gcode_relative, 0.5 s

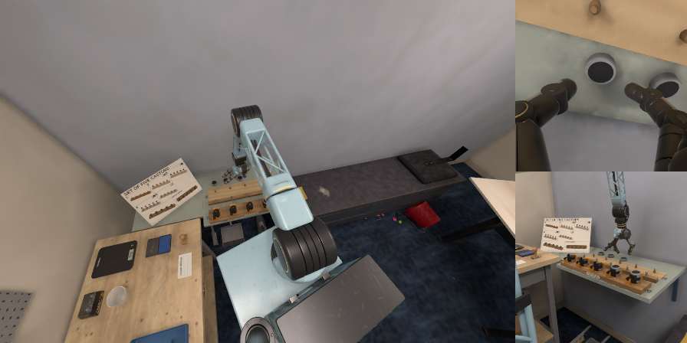R 807 -86 927, 20 -1 -98, 4 100 0, 60, tips 0 -43 176, 30 125 157, 0 41 178, -30 122 159. Base. Camera 5 169 2049, 54 -28 -79, -47 -89 0

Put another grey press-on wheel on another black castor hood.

G91 G1 X1.1 Y0.0 Z-34.0 A0.0 B0.0 C0.0 S48.5
M100 (thumb) 0.0 7.4 -0.3
M100 (middle) 0.0 -6.0 0.0
M100 (ring) 0.0 -1.0 1.0
